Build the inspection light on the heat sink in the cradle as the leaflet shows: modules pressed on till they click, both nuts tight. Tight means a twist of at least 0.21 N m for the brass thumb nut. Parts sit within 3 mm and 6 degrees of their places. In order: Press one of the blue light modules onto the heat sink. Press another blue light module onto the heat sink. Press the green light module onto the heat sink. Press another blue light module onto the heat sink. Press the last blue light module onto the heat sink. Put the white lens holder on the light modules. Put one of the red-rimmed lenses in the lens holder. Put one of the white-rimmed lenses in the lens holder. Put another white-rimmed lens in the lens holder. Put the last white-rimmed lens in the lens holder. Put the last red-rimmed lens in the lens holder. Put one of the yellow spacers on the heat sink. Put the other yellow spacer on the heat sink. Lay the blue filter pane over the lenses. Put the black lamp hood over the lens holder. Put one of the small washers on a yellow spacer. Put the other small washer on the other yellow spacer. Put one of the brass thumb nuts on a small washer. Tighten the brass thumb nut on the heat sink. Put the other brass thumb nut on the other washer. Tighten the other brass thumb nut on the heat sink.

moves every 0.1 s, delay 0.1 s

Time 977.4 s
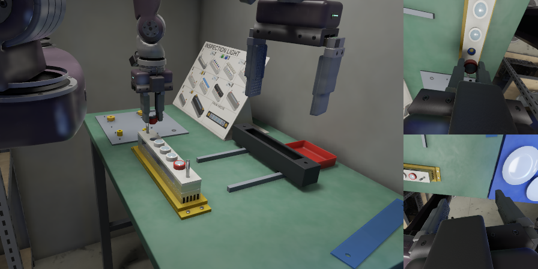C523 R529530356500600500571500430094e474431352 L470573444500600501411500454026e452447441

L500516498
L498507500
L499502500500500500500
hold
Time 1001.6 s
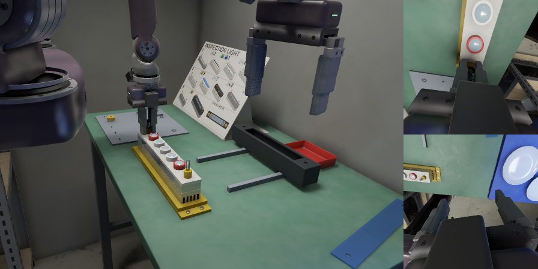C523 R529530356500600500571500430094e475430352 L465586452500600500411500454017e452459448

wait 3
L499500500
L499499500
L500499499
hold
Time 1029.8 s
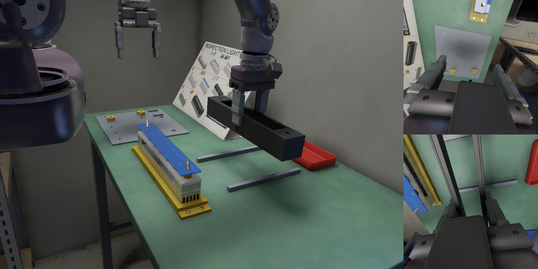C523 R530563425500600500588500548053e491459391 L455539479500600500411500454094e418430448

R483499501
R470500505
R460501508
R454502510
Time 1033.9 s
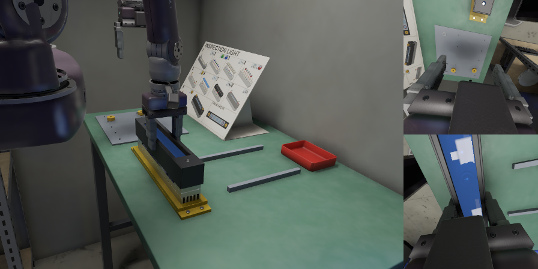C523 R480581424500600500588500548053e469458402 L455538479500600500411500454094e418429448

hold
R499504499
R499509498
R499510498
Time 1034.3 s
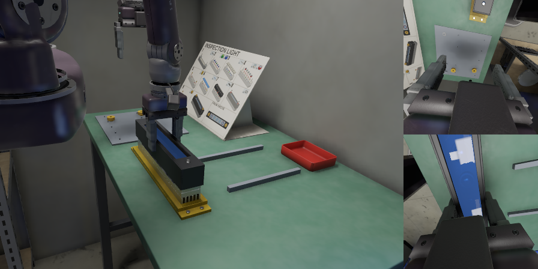C523 R480582424500600500588500548053e469459402 L455538479500600500411500454094e418429448

R500507499
hold
hold
hold
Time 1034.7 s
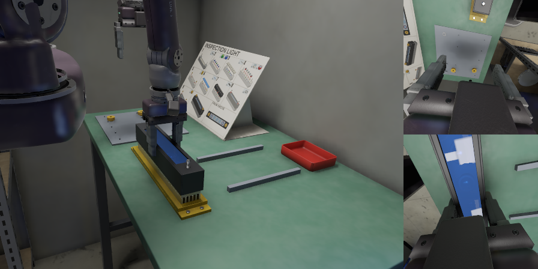C523 R480585424500600500588500548053e470462404 L455538479500600500411500454094e418429448

R499501498501500500517
hold
hold
hold
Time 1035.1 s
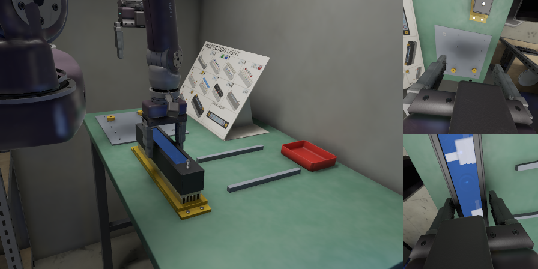C523 R480586424500600501588500548070e470462404 L455538479500600500411500454094e418430448

hold
hold
R500491499 L503504501
R500482499500501500500 L508511504
R500467499500505500500 L516520509
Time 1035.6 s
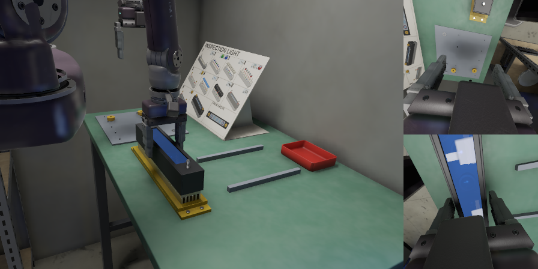C523 R480584424500600501588500548070e470461403 L456539479500600500411500454094e419430449

R500455499500509500500 L522528513500500500460
R501448498499512500500 L527534515501500500460
R501446496499515500500 L528537516501499499460
R503445494499517500500 L529538516501499499475
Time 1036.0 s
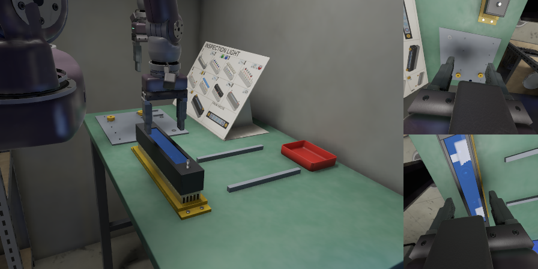C523 R480568424500600501593499538070e466448395 L464550485499600499411499454053e431438458

R504445492499517501500 L528538516
R507446488499517501500 L525541514
R511448484500517500500 L520544512
R516455476499517500500 L515546508
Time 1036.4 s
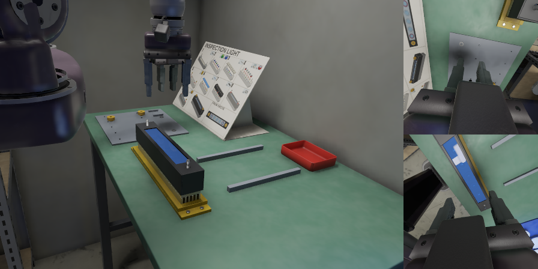C523 R482545421500600501599500514070e460434381 L475567491499600499411498454028e444452467

R522464468499517501524 L511545505
R528480460499517501500 L506539503
R531492456499517500500 L503532501
R532498454499517500500 L501522500501499499500
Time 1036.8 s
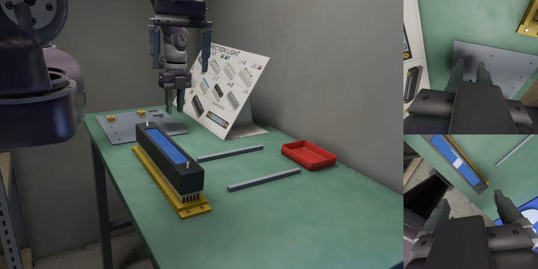C523 R491530409500600501600501490094e457428367 L480586494499600499411499454028e452468473

R533499454499517499500 L500513499
R533500453498518499500 L499505499
R532500453498518499500
R533500453499517500500 L500499500
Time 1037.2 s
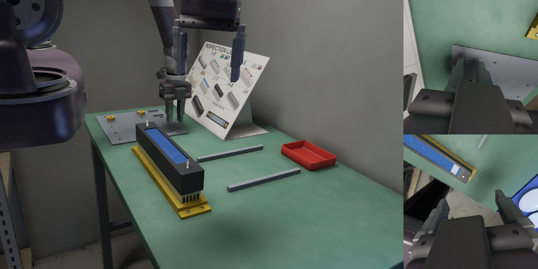C523 R505530390499600501594501466094e460427361 L480593494499600500412499453028e454473474

R533500454499517500500
R533500454499517499500
R531500456498516499500
R527500461498514499500
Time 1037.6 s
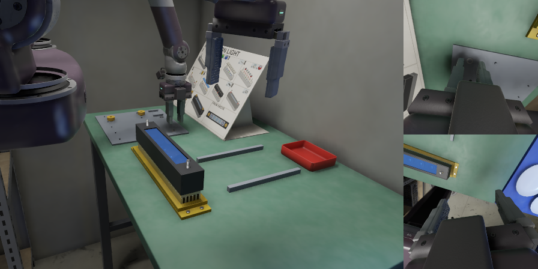C523 R516530374499600501585502447094e467428356 L480593494500600500412500453028e454473474

R522500467499512499500
R516500477499509499500
R510499485499505499500
R504499493
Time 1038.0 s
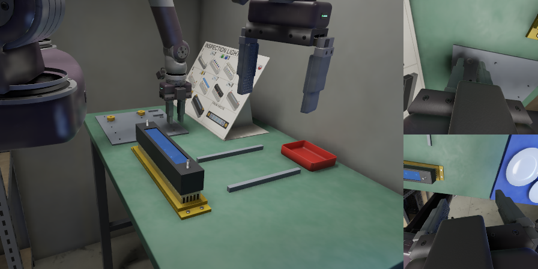C523 R527530359499600501573501432094e473430352 L481593494500600500412500453028e454473474

hold
hold
hold
R499500499500501500500
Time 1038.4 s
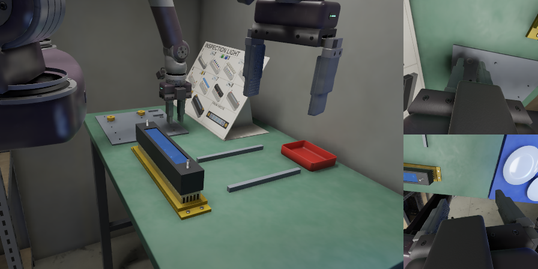C523 R529530356500600500571500430094e474430351 L480593494500600500412500453028e454473474

L499501500
L498506502
L497511504
R499499500 L497515505
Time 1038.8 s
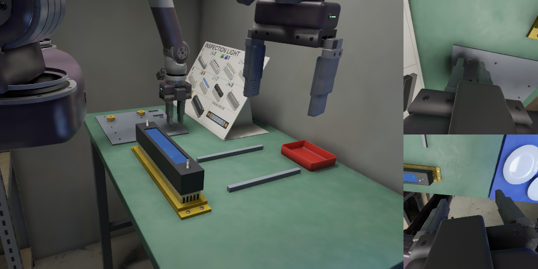C523 R529530356500600500571500429094e474431351 L480594494500600500412500453028e454474474

L498514503
L498511502
L499507500
L499505500
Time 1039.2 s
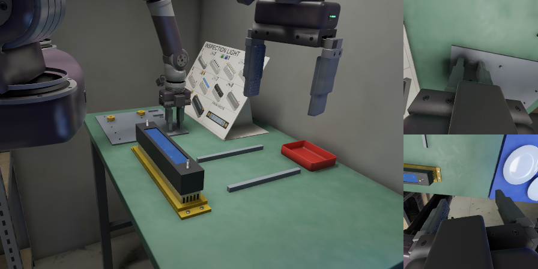C523 R529530356500600500571500429094e474431351 L480600496499600500412500453028e455479476

L500503500
hold
L499500499
hold
hold
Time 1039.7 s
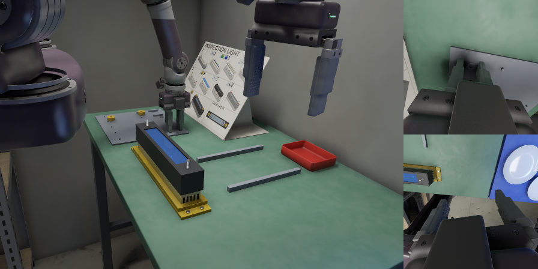C523 R529530356500600500571500429094e474431351 L480602496500600500412500453028e455481476

hold
L499499499500500500472
hold
hold
hold
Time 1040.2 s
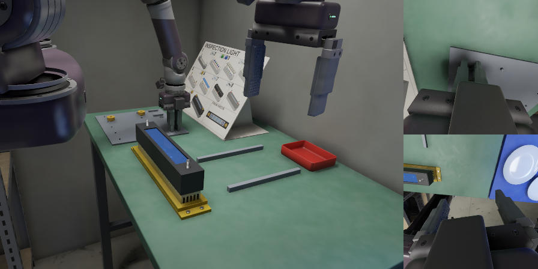C523 R529530356500600500571500429094e474431351 L480602496500600500412500453014e455481476

hold
hold
L499492500
L499482500
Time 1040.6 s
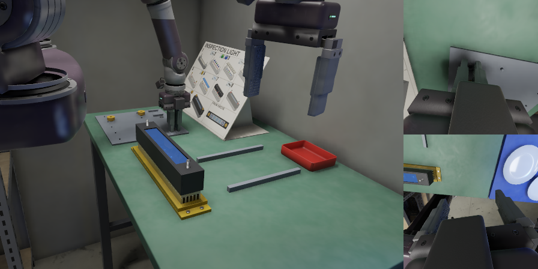C523 R529530356500600500571500429094e474431351 L480602496500600500412500453014e455481476

L499467498
L499456495
L500449490
L501449484
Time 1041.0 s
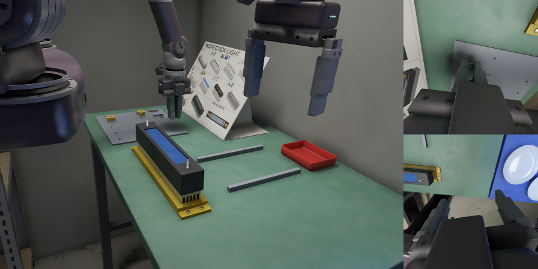C523 R529530356500600500571500429094e474431351 L480587495500600501412501453014e453470474

L503455473
L504464462
L506477453
L506488448
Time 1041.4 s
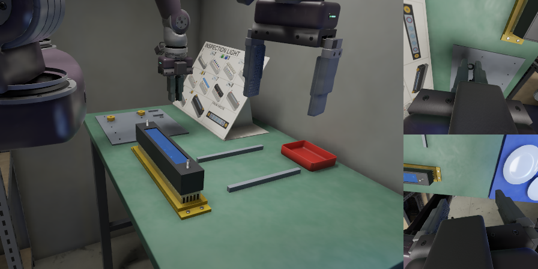C523 R529530356500600500571500429094e474431351 L482570483500600501412501453014e448455464

L507496445
L507499445
L507500444
L507500444
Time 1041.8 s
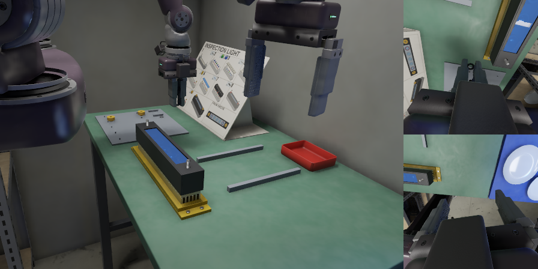C523 R529530356500600500571500429094e474431351 L485568461500600501412500453014e450450450

L506500444
L506500445
L507499445
L507499445
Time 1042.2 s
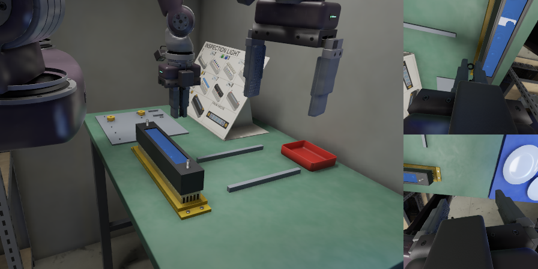C523 R529530356500600500571500429094e474431351 L488568438500600501412500453014e452450437

L507500444
L506500444
L506499445
L506499447
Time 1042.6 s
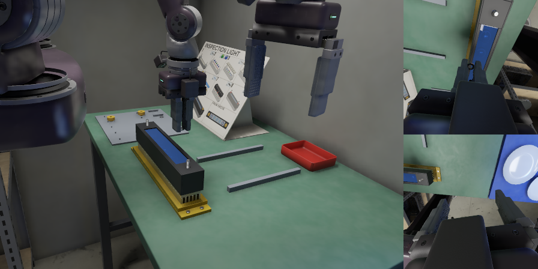C523 R529530356500600500571500429094e474431351 L491568415500600501412500453014e453451423

L505500454
L504500463
L502500474
L501499484
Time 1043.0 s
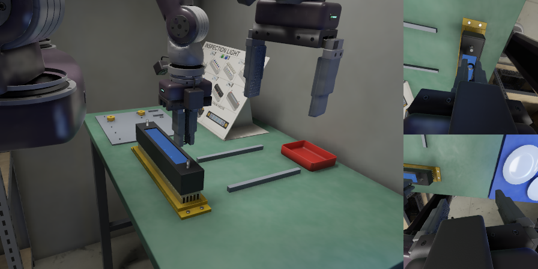C523 R529530356500600500571500429094e474431351 L493568398500600501412500453014e454454413

hold
L499499498
hold
hold
hold
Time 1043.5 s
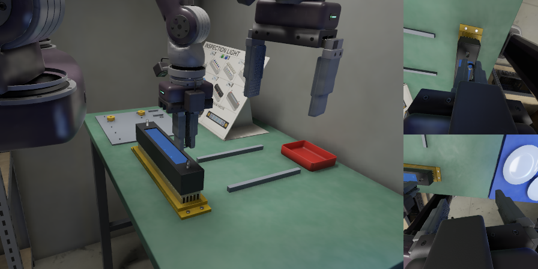C523 R529530356500600500571501429094e474431351 L494569395500600500412500453014e454455410

hold
hold
L498499501
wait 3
L501504500
L504509500
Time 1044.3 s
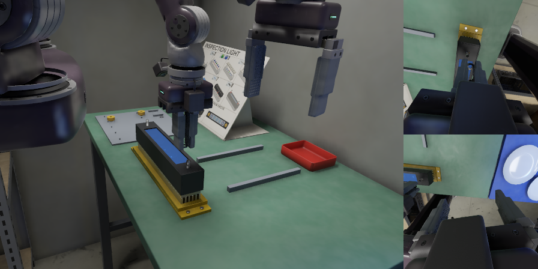C523 R529530356500600500571501429094e474431351 L493569395500600500412500453014e454455410

L505513500
L505514500
L502511500
L500508500
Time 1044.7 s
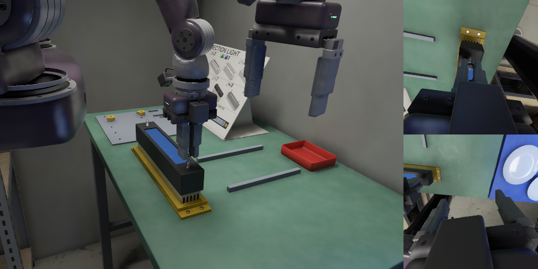C523 R529530356500600500571500429094e474431351 L496574395500600500412500453014e457459410

L498506500
L498504500
hold
hold
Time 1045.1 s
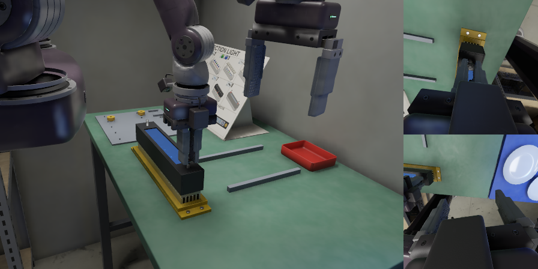C523 R529530356500600500571500429094e474431351 L496577395500600500412500453014e458461409

L499500501
hold
hold
hold
L499501500
